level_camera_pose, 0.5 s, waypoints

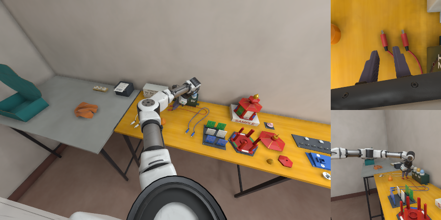R 65 607 614, -47 88 4, 9 0 100, 26. Camera 653, 0 72 69, 100 0 0
R516652403453588504509500600026

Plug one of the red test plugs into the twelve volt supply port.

R510659404453588503507500600026
